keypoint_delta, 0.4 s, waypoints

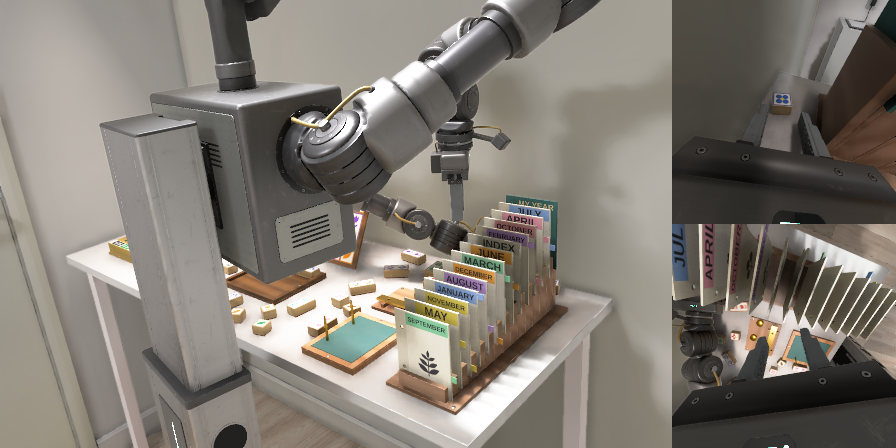R 193 382 1092, 0 100 0, -22 0 -97, 45. L 382 620 1257, 80 36 -48, -54 8 -84, 42. Base. Camera 1452, -4 33 94, 99 11 0

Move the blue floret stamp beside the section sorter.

R500500500 L523510486500500502500501502 B500500500
